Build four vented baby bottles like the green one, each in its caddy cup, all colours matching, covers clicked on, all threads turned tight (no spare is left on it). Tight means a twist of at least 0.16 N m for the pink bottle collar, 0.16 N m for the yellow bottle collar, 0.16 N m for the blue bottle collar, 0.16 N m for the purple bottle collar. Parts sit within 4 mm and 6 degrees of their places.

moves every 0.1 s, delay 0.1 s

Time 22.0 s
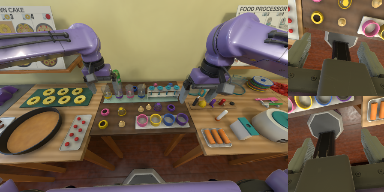C547 R551572311500600500600500504094e618535264 L456580331500600500600500504094e403521266

hold
R500497500 L500497500
R500490500e500491500 L500490500e500491500
R500481500e500481500 L500481500e500482500
R500473499e500473500 L500473500e500474500
R500470499e499471499 L500470499e501472499
R500471499e499472499 L500471499e501473499
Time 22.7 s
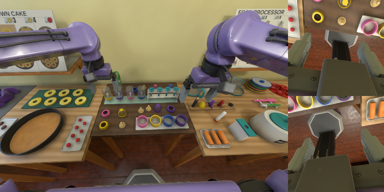C547 R551572311500600500600500504094e618535264 L456579331500600500600500504094e403521266

R500476500e500475501 L500476500e500475500
R500486500e502483501 L500486500e499482501
hold
hold
hold
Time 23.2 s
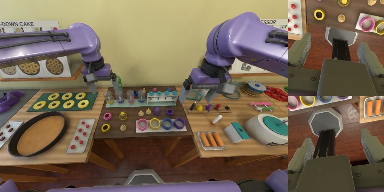C547 R551573311500600500600500504094e618535264 L456580331500600500600500504094e403521266

hold
L500499500
hold
B500500497
B500500490
B500500481
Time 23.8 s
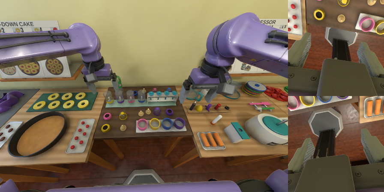C547 R551572311500600500600500504094e618535264 L456580331500600500600500504094e403521266

B500500471
B500500463
R502500500 B500500455
L501500500 B500500447
L501500500 B500500440
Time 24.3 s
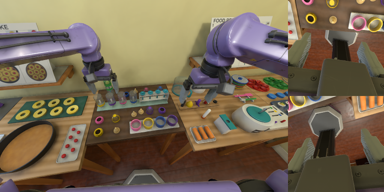C547 R551572311500600500600500504094e617535266 L456580331500600500600500504094e402521264

B500500433
R501500499 B500500428
L501499500 B500500423
B500500418
B500500415
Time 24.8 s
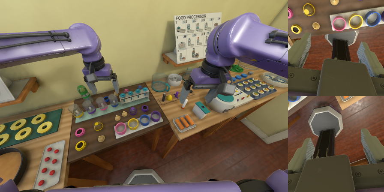C547 R551573311500600500600500504094e617535267 L456580331500600500600500504094e402521263

L501500500 B500500412
B500500411
B500500409
B500500409
B500500410
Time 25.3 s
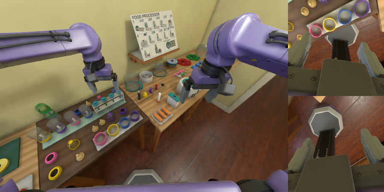C547 R551573311500600500600500504094e617535267 L457580331500600500600500504094e402521263

B500500413
B500500416
B500500419
B500500424
B500500429
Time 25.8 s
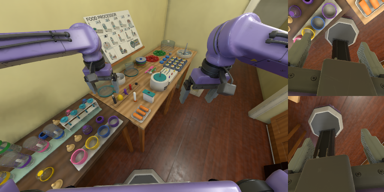C547 R551572311500600500600500504094e617535267 L457580331500600500600500504094e402521263

L499500499 B500500436
B500500442
B500500450
R499499500 B500500458
B500500466
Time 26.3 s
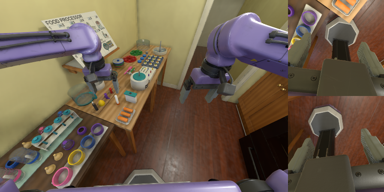C547 R551572311500600500600500504094e617535266 L456580331500600500600500504094e402521265

L499500500 B500500475
R499500500 B500500483
R498500500 L498500499
B509500498
B523500501
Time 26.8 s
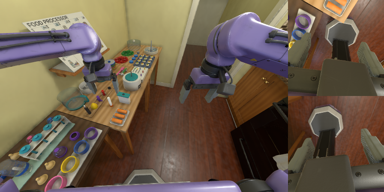C547 R551572311500600500600500504094e618535265 L456580331500600500600500504094e403521267

B538500501
B542500501
L500503508 B536500500
B519500500
B506500503
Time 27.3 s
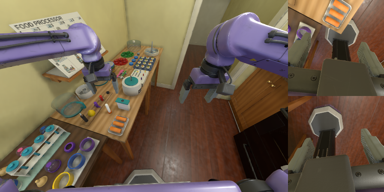C548 R551573311500600499600500504094e618535260 L456581330500600499600500504094e403520261

B500500511
B501500520
L499499498 B503500530
L498504507 B506500538
R499503510 B508500547
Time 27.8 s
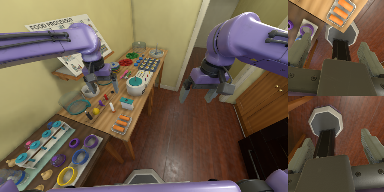C547 R550572312500600501600500504094e618535264 L456579331500600501600500504094e403521269

B508500554
R498498496 B508500561
B509501568
L499499498 B510501574
B511501578
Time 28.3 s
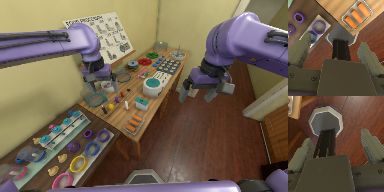C547 R550572312500600500600500504094e619535262 L456580331500600500600500504094e404521269

B512501581
R499500501 L499500500 B513501585
B513501589
B512501590
B512501591
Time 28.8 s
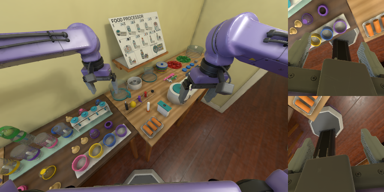C547 R550572311500600500600500504094e619535260 L455580330500600500600500504094e404521268

B513501590
B513501589
B512501586
B512501583
B511501579
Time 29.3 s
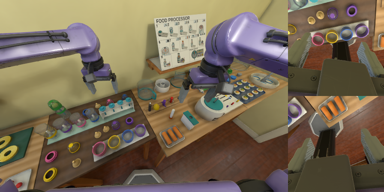C547 R550572311500600500600500504094e619535260 L455580330500600500600500504094e404521267

B511501575
B509501569
R501500499 B509501562
L501500500 B508501555
B507501547
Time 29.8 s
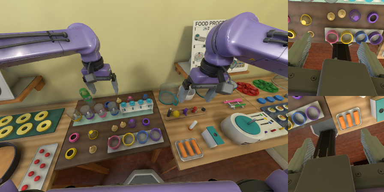C547 R550572311500600500600500504094e619535262 L456580330500600500600500504094e403521267

B505501539
R501500499 B504500530
B503500522
B502500513
R502500500 L502500500
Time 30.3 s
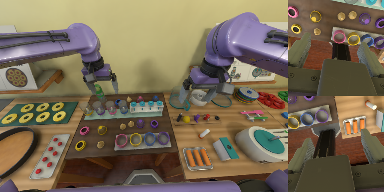C547 R550572311500600500600500504094e618535264 L456580330500600500600500504094e403521265

hold
hold
hold
hold
hold
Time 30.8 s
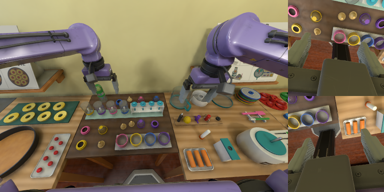C547 R551572311500600500600500504094e618535264 L456580331500600500600500504094e403521266

R494503502500494506491 L490512505500506500482
R488506504500487513500 L479524511500512500500
R480510507502478522500 L465541519500519500500
R475511510504472528500 L457550524500523500500e472536514
R472512511507470531500 L452556527500526500500e471542514
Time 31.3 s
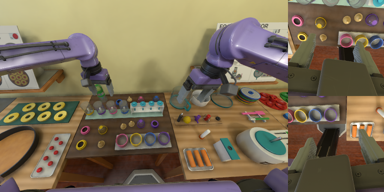C547 R546575313483599499596517521085e620540266 L448589335500600500599500489076e399525268

R471511510510469533500 L451557527500527500500e473543513
R471511509513471533500 L451557526500527500500e478541511
R472510509516472534500 L453556525501526500500e482538510
R473510510518474533500 L462550520501521500500e488532508
R473509510521476534500 L473540514501514500500e492524506
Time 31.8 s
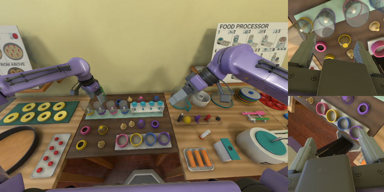C547 R534580317439579497560548563085e627556265 L428614346501600499587499451076e388543273

R474508510523478534500 L486524508501507501500
R475507509525481534500
R475507509527483534500
R476507509528486534500 L501500499500500500500
R476507510529489534500
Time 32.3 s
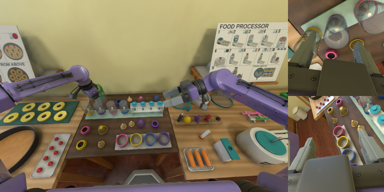C547 R521583322407537495509534593085e630568264 L423622349500600500583500443076e386549275

R477506510529493533500
R481505509525496528500
R487504507520499522500
R493502504512500513500 L500499500
hold
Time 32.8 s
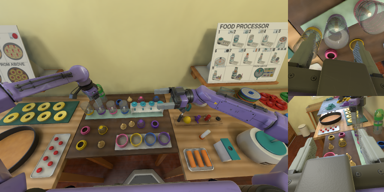C547 R514585325400503495495503600085e628575268 L423622348500600500582500443076e386549275

hold
hold
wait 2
L501512499
L501523499
L501532499
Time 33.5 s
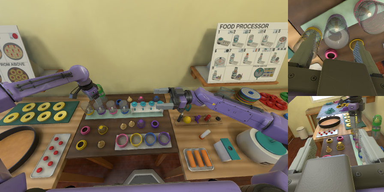C547 R514585325400500495495500600085e628576269 L423622349500600500583500444076e386549275

L500529500
L500520500
L500509500500501500478
hold
hold
